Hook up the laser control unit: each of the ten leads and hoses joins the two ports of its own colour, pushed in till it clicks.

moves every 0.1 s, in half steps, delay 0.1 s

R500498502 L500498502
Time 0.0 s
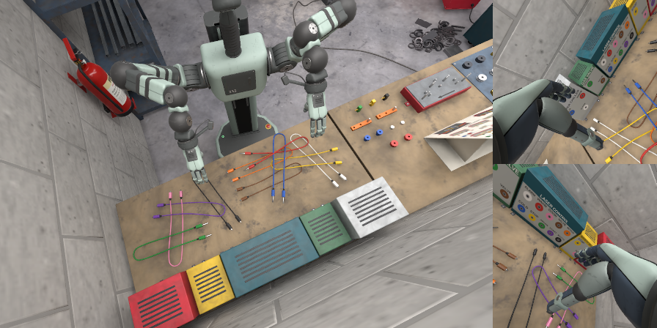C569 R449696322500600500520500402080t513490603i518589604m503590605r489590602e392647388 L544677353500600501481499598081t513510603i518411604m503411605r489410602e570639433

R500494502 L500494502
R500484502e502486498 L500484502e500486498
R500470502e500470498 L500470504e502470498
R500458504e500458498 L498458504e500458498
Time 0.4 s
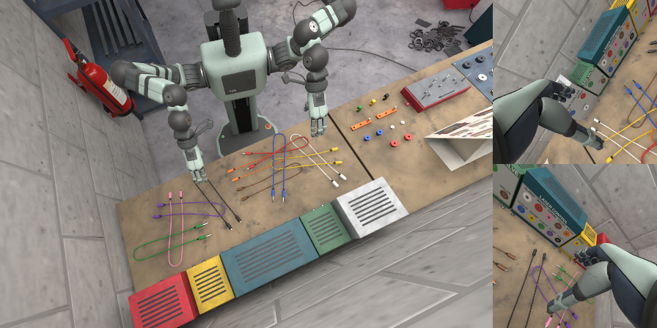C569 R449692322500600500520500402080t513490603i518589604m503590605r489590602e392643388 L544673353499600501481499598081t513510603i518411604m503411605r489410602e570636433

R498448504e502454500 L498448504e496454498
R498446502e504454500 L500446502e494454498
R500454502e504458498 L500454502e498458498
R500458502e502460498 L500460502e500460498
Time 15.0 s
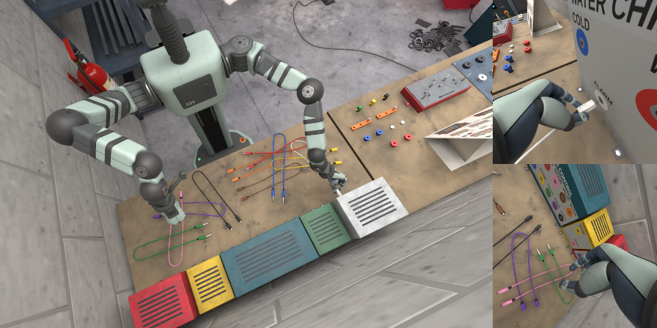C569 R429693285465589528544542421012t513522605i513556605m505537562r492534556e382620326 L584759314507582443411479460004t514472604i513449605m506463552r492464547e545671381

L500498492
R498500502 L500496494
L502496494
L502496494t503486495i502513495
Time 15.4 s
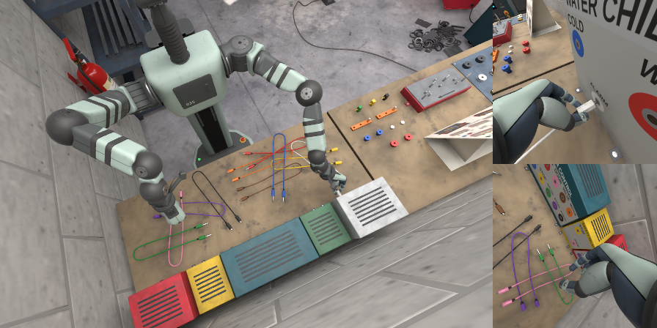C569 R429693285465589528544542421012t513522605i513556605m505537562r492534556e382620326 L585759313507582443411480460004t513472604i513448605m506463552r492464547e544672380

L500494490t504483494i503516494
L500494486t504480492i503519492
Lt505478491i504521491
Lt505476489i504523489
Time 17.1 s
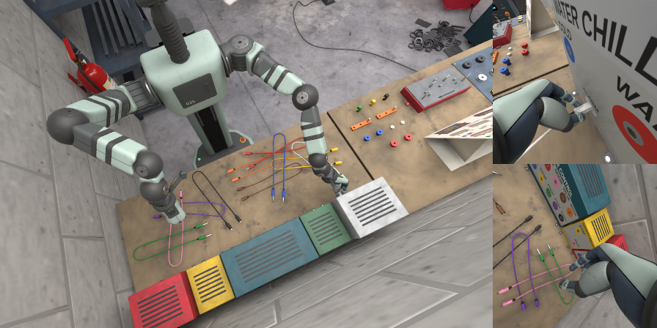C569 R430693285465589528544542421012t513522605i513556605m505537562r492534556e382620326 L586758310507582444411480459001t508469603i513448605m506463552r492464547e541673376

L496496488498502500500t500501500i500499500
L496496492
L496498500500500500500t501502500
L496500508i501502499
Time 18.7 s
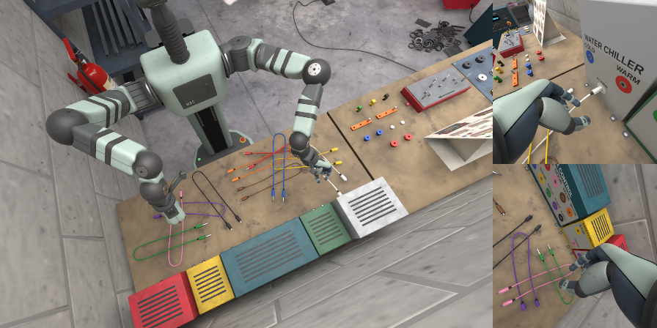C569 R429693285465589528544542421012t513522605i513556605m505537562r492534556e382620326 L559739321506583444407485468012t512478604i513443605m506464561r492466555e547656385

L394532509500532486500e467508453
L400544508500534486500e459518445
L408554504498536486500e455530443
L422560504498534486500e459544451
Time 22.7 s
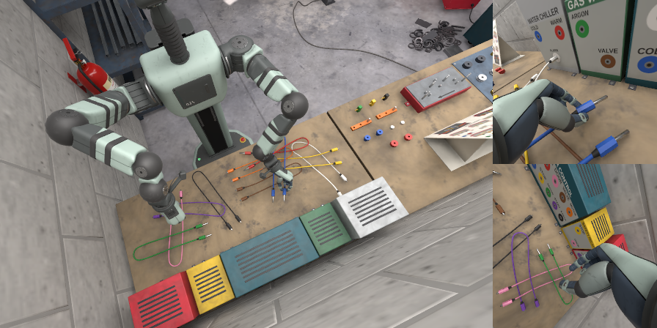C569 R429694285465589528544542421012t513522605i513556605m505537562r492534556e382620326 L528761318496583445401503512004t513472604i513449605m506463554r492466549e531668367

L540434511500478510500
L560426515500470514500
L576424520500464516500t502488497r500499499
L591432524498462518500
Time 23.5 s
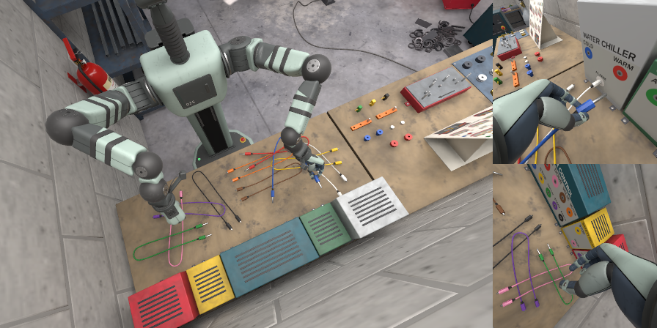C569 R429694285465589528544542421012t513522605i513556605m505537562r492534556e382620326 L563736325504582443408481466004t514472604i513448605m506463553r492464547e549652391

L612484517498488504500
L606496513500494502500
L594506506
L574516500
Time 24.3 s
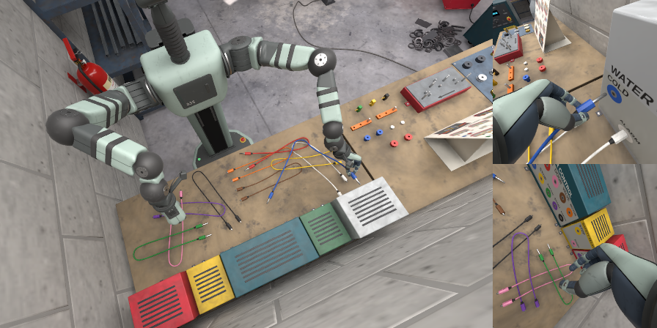C569 R430694285465589528544542421012t513522605i513556605m505537562r492534556e382620326 L595739326506582442410479461004t514472604i513448605m506463553r492464547e553656397

hold
hold
L498498502
hold
L498498498502502500500
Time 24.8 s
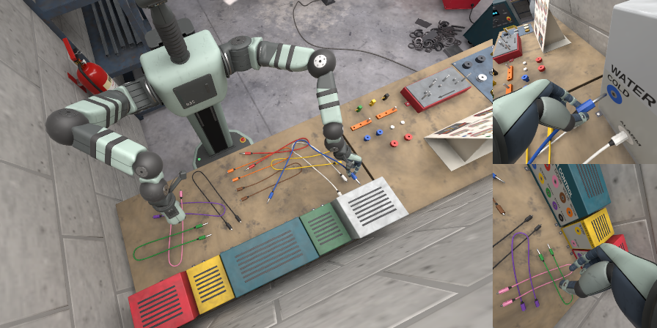C569 R429693285465589528544542421012t513522605i513556605m505537562r492534556e382620326 L595739326506581442410479461004t514472604i513448605m506463553r492464547e553657397

L498500494504504502500
L498500492506506502500
L498500492504506502500
L498500496
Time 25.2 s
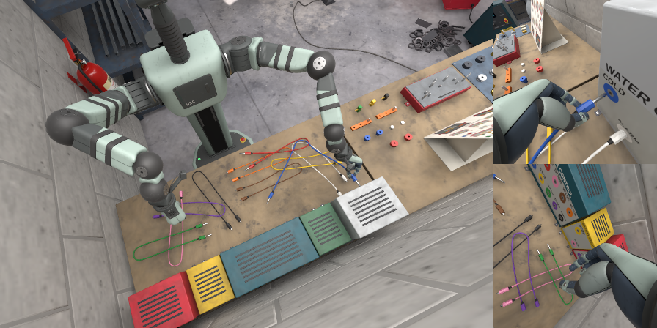C569 R429694285465589528544542421012t513522605i513556605m505537562r492534556e382620326 L595740325503583445409479464004t514472604i513448605m506463553r492464547e553657395

L498498500
hold
hold
L500498496502500500500
L502498492
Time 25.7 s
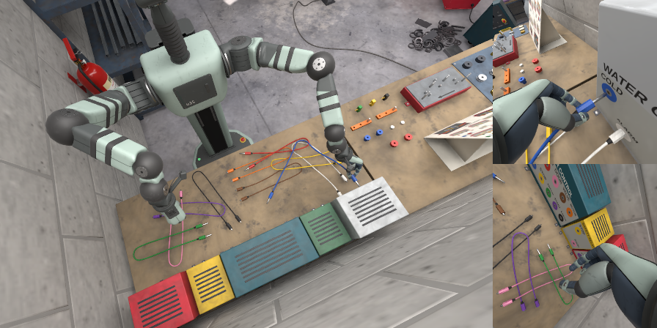C569 R429693285465589528544542421012t513522605i513556605m505537562r492534556e382620326 L596740324502584445409479464004t514472604i513448605m506463553r492464547e552657394

L500498492
L500498494
L502494494
L502492496
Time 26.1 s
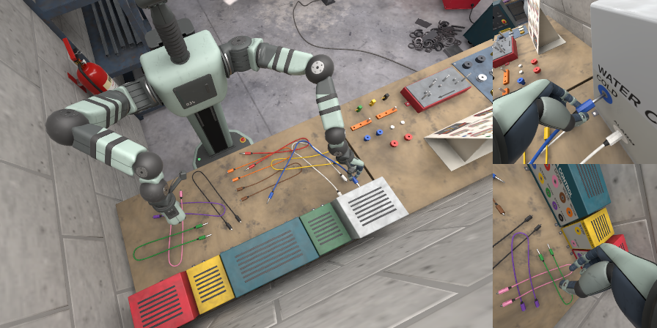C569 R429694285465589528544542421012t513522605i513556605m505537562r492534556e382620326 L596740322502584446409479464004t514472604i513448605m506463553r492464547e551658392

L502494494
L504496490
hold
L498496496t503487495i502512496
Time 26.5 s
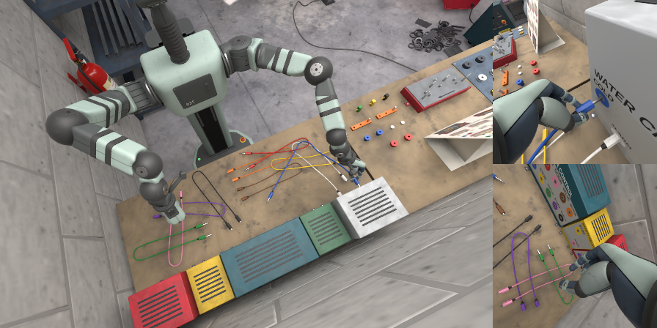C569 R429693285465589528544542421012t513522605i513556605m505537562r492534556e382620326 L597739321502584446409479464004t513472604i513448605m506463553r492464547e550658391

Lt503484494i502515495
Lt504482493i503517494
L500496496t504476490i504523490
L502496490t505469484i506530483
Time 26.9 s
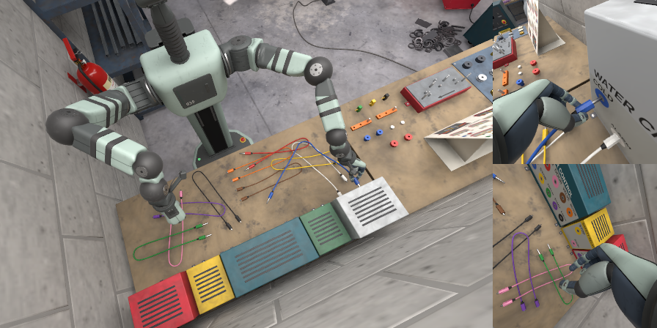C569 R429693285465589528544542421012t513522605i513556605m505537562r492534556e382620326 L597739321502584446409479464003t513471604i513448605m506463553r492464547e550658390

L502496484t506467482i507532481
L501494476i507533480
L499494474t507467481i507533481
L499492472
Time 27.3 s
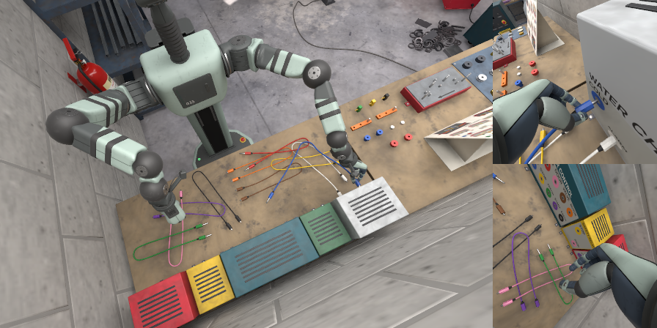C569 R429693285465589528544542421012t513522605i513556605m505537562r492534556e382620326 L598739319502585447409479463002t512470604i513449605m506463553r492464547e549659387

L497490468
L497490464
L497490462t507469482
hold
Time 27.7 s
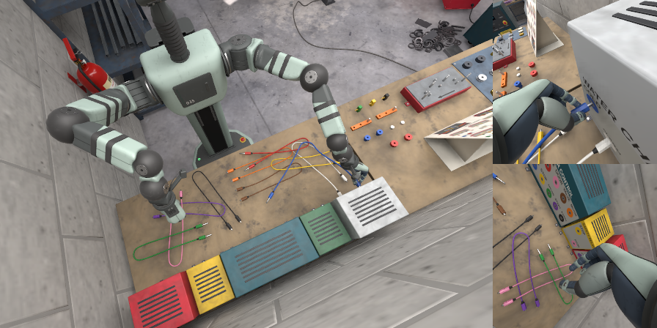C569 R430693285465589528544542421012t513522605i513556605m505537562r492534556e382620325 L599738316503585447410480463001t510468603i513447606m506463553r492464547e546660383

hold
hold
L496496490t506477489i506529487
L500498498t502492497i502511497
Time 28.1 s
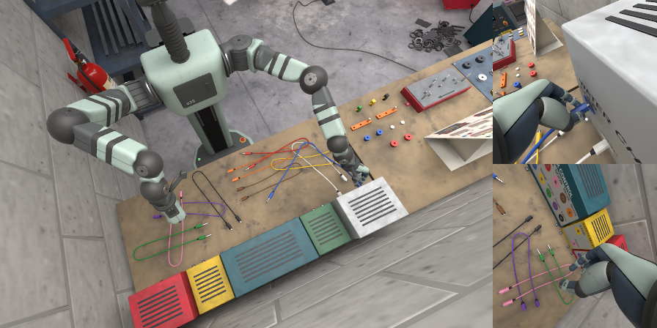C569 R430693285465589528544542421012t513522605i513556605m505537562r492534556e382620326 L599738315503584447409479463001t510468603i513447606m506463553r492464547e546660383

L500498500t500501500i500499500
L498500502
L494502512494500498500
L489504526490496496500t500501500i500500499
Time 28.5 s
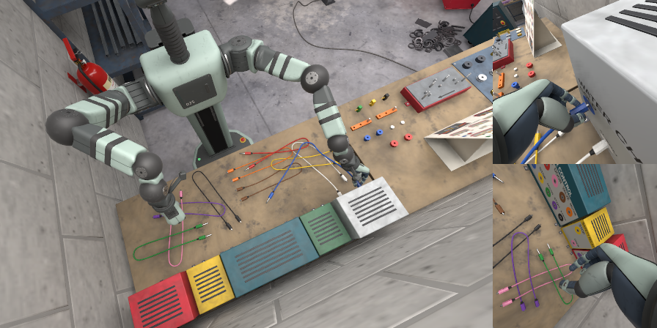C569 R429694284465589528544542421012t513522605i513556605m505537562r492534556e382620326 L599739315503583445409479464004t510470603i512444606m506463553r492464547e548659386

L489502536488496494500t500503500i500499500
L489500534490496496500t500503500i500497500
L493500522494498498500t500503499
Lt501504501i500500499m500501504r500501503
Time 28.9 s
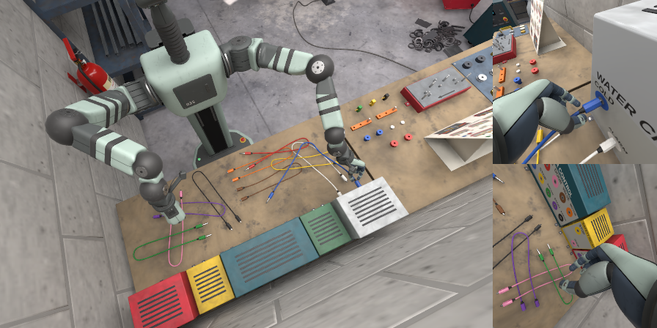C569 R429693285465589528544542421012t513522605i513556605m505537562r492534556e382620326 L597739321507579439409479463008t510473603i512442606m506463553r492464547e552658394

Lt502504501m500500505r500502505
Li500502500m499500506r500502506
Lt502502501m499500505r500501505
Lm500500502r500500504
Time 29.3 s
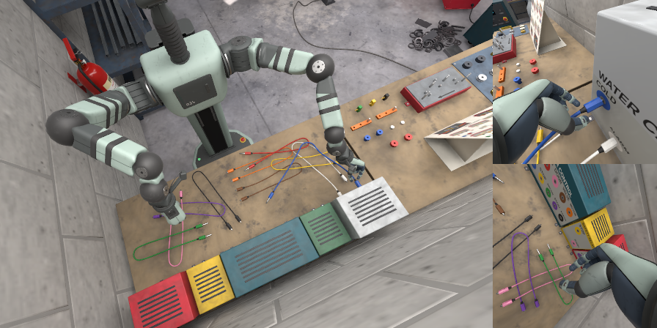C569 R429694285465589528544542421012t513522605i513556605m505537562r492534556e382620326 L597740321507579439409479463011t512477604i512443605m505463559r492466553e552658394

L498496504m500500502
Lm500500502
L498498504r500500501
Lm500500502
hold
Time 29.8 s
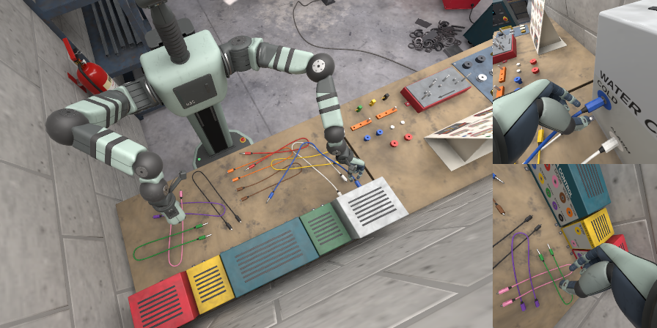C569 R429694285465589528544542421012t513522605i513556605m505537562r492534556e382620326 L598739322507579439409479463012t512478604i513443606m505464562r492466555e552658394

hold
L496496500500498500500t500497500i500505500
L496496498t500495500i500506500
L496498498i501506500
L498498500t500496500i501507500
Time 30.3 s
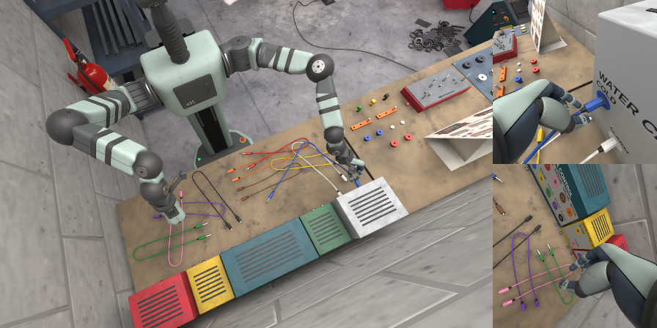C569 R429694285465589528544542421012t513522605i513556605m505537562r492534556e382620326 L597739321507579439410479462005t513474604i513448606m505463562r492466555e552658394

L498498500t500496500i501506500
L498498500498500498500t500496500i501507500
Lt500496500i500502499
L498498500500500500500
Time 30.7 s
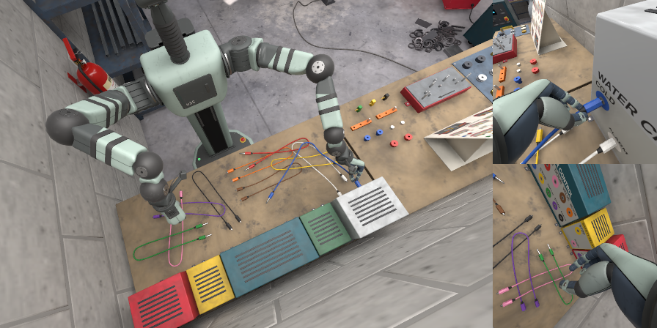C569 R430693285465589528544542421012t513522605i513556605m505537562r492534556e382620326 L598739321508579439410480462000t513471605i514453606m505463562r492466555e552658394

L496496500t501492497i502512496m500500499r500500499
L494496500t502484493i504520492m500500497r500500497
L494496496t503478490i505526488
L494494488m500500497
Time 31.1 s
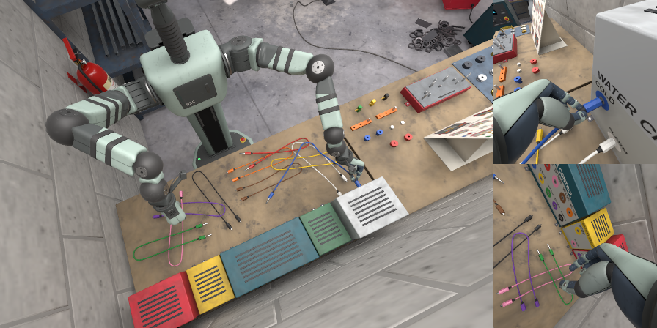C569 R430694285465589528544542421012t513522605i513556605m505537562r492534556e382620326 L597739321508579439410480462000t513469604i513454606m505463560r492466553e552658393

L492490482i505525488m500500497r500500498
L493488476r500500498
L493488470m500500497r500500498
L493486464r500500498
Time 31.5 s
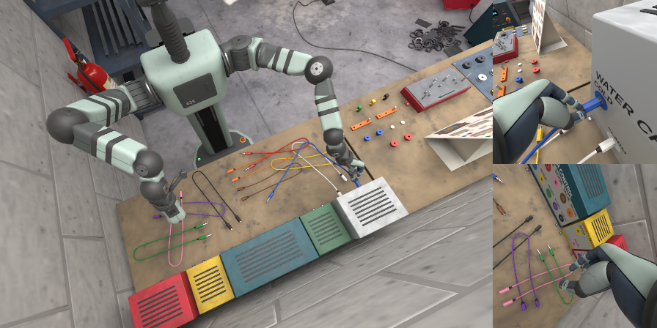C569 R430693285465589528544542421012t513522605i513556605m505537562r492534556e382620326 L597739320508580441410480461000t511467603i513452606m505463557r492466551e550659391

L493484460
L491484458t504481492m500500498r500500498
hold
hold
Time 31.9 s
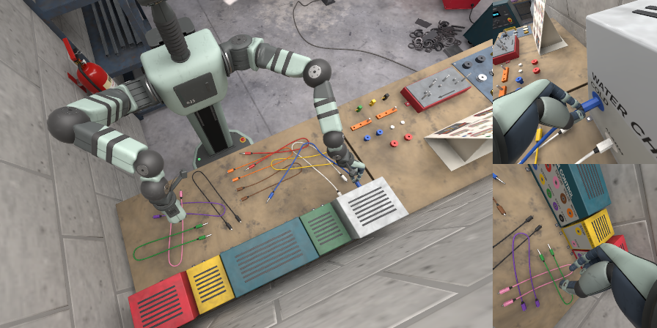C569 R430693286465589528544542421012t513522605i513556605m505537562r492534556e382620325 L597739319509581442411480460000t511465603i513450607m505463555r492466549e549659388

Li506530486m500499498r500499499
hold
Li506529486r500499499
L493486468t503490495i504522491m500500502r500500501
L493488470t502503500i501506497m500501506r500501505
L495490476496502498500t502512501i500495498m500501505
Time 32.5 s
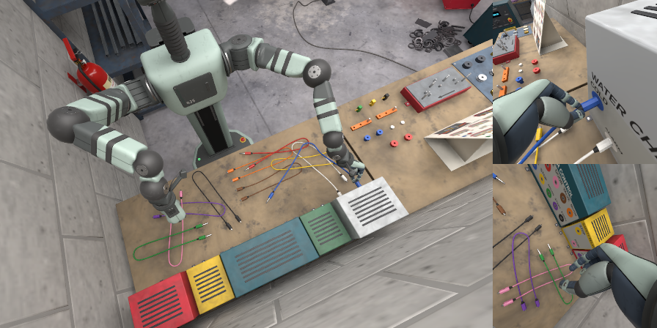C569 R430693285465589528544542421012t513522605i513556605m505537562r492534556e382620325 L597739319509581442411480460000t511465603i513449607m505463555r492465549e549659388

L496492484t502514502i500494498m500501507r500501505
L498494492498500500500i500495498r500500504
L500496504500500500500t500505501m500501503
L496492518i501503499m500500502
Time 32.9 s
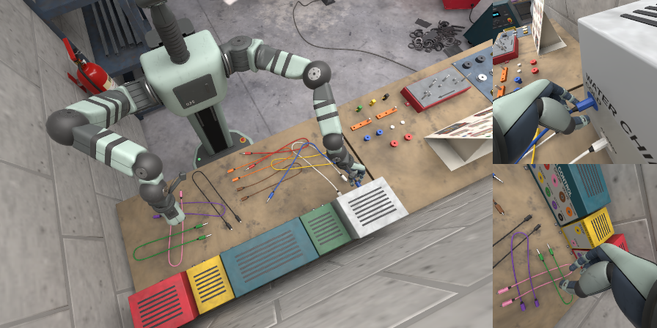C569 R429694284465589528544543421012t513522605i513556605m505537562r492534556e382620325 L597739317509581442411481460014t513478604i512440605m506464562r492466555e549659388

L491480524500504498500
L479470527500512496500i500503500e515482534
L465468529502520494500e519480550
L443472529502530494500
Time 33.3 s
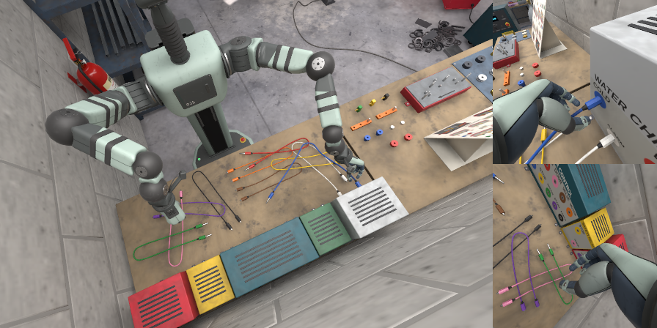C569 R429693285465589528544542421012t513522605i513556605m505537562r492534556e382620326 L593734322506581442407483467012t512478605i513443605m506464563r492466556e553654397

L421478526502540492500
L404494518502542490500
L392506509500540490500
L388518501500536492500
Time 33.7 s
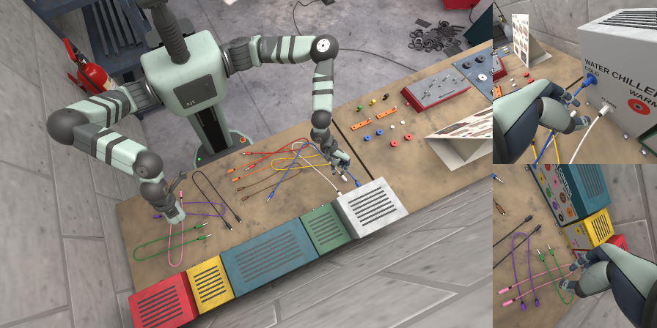C569 R429693285465589528544542421012t513522605i513556605m505537562r492534556e382620326 L573732326494581442401490496012t512478605i513443605m506464563r492466556e556651407

L386526495500534492500
L388530491500534492500
L390534491498534494500
L392540489498532494500e489524456
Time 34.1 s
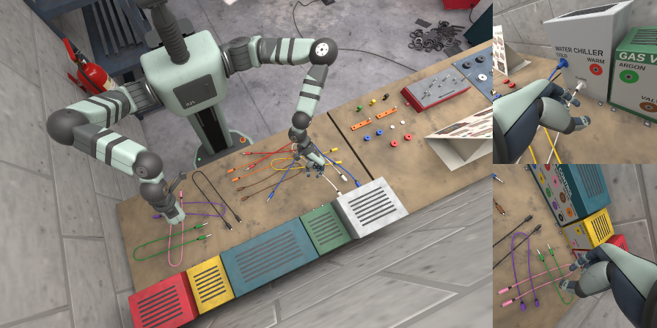C569 R429694285465589528544542421012t513522605i513556605m505537562r492534556e382620326 L549739324484582445402496521012t512478605i513443605m506464563r492466556e554652401

L394542489498532494500
L398548487498534494500
L406552488496534494500
L420554488496532494500
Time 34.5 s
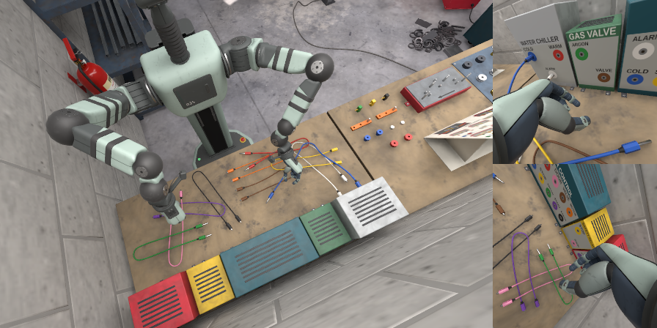C569 R429694285465589528544542421012t513522605i513556605m505537562r492534556e382620326 L527749321475582449410501545012t512478605i513443605m506464563r492466556e550659390

L432554490496528494500
L450550493496520496500
L466542495498514498500
L480528498
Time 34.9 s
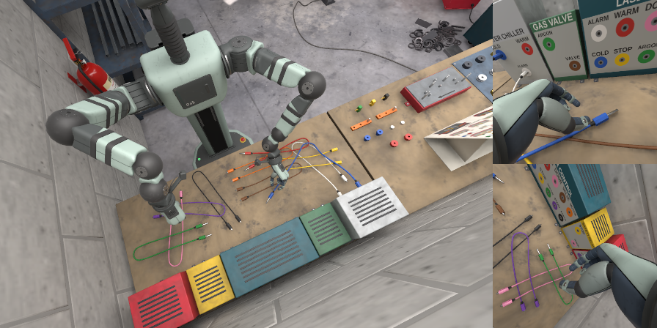C569 R429694285465589528544542421012t513522605i513556605m505537562r492534556e382620326 L516760319470582452419505558012t512478605i513443605m506464563r492466556e544665380

L488518500
hold
hold
hold
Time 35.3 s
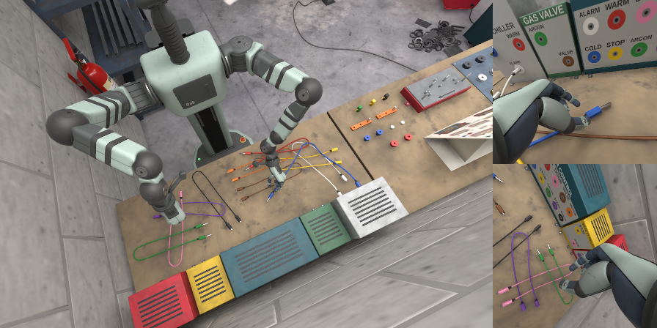C569 R429694285465589528544542421012t513522605i513556605m505537562r492534556e382620326 L514763319470582452419505559012t512478605i513443605m506464563r492466556e543667378

hold
L500500502
L502500502
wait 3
L500504498498502500500
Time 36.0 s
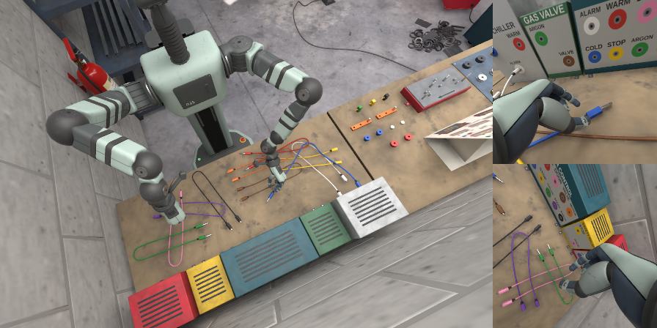C569 R429694285465589528544542421012t513522605i513556605m505537562r492534556e382620326 L515763319470582452419505559012t512478605i513443605m506464563r492466556e543667378

L498512496
L496522492500502502500
L496526486500502502500
L496526486
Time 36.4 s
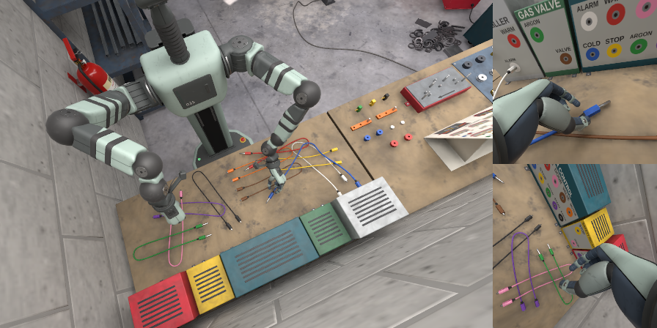C569 R429694285465589528544542421012t513522605i513556605m505537562r492534556e382620326 L514767317468582452420505560012t512478605i513443605m506464563r492466556e541671376

L494522492500502500500
L496516496
L498510500t500498500
L498506500t500495500i500503501
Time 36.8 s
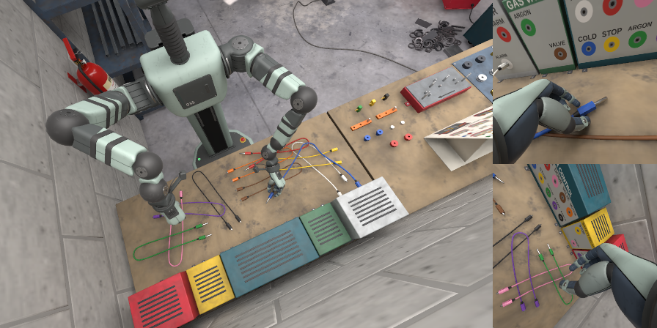C569 R429694285465589528544542421012t513522605i513556605m505537562r492534556e382620326 L514771315468582452421504561012t513478605i513443605m506464563r492466556e539674374

L498504500
L498504500t499495500i500504500
L498504498t499495500i501506500
L498498498t499495500i501506500
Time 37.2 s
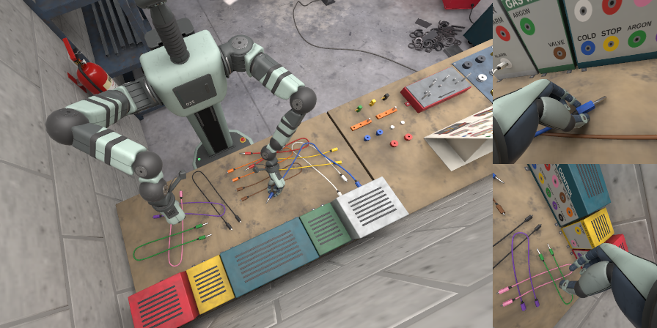C569 R429693285465589528544542421012t513522605i513556605m505537562r492534556e382620326 L513772315468582452421504561006t514474605i513447606m506464563r492466556e539674374

L500488500t499499499i500502499
L500472502t500489496i502510496m500500498r500500499
L500460504t502483493i503516493m500500497r500500497
L500464504t502486496i502512496
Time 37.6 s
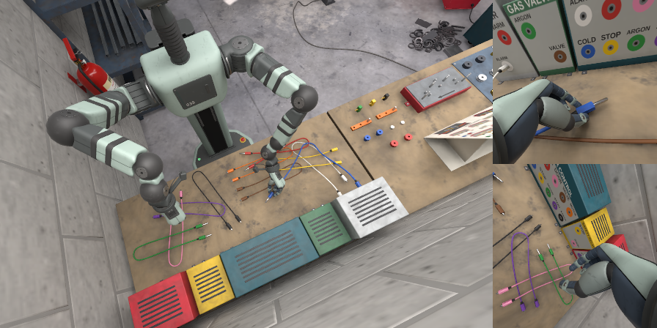C569 R429694284465589528544542421012t513522605i513556605m505537562r492534556e382620326 L513767315468582452421504561003t513472604i514449605m506464561r492466555e541670376

L500474504m500500497
Li501512496m500500497r500500498
Lr500500498
hold
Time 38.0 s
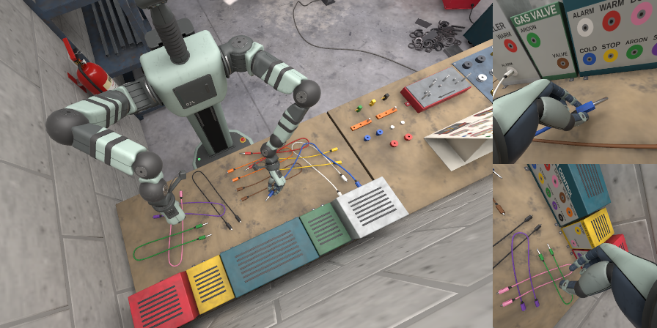C569 R429694285465589528544542421012t513522605i513556605m505537562r492534556e382620326 L513764315468582452421504561003t513472604i513448605m506464558r492466552e542668377

Lm500500497r500500498
L500496502
L500484502500496502500
L498470500502490504500t502488496m500500498r500499498
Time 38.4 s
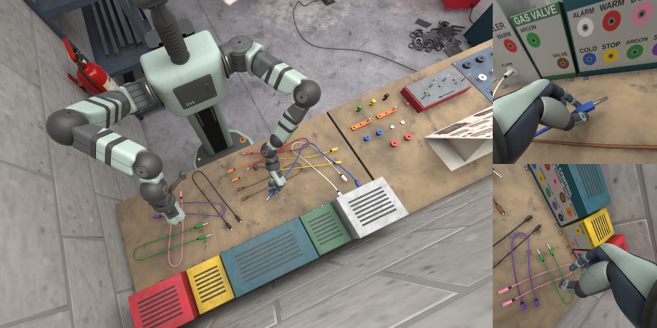C569 R429694285465589528544542421012t513522605i513556605m505537562r492534556e382620326 L513763315468582452420504560003t513472605i513448605m506463555r492466550e542667377

L498454494506480508500
L498440490508470514500
L501428478509460520500t502486495i502514495m500499499r500499498e488478490
L505430468511452526500t502484494i502516494e473474469
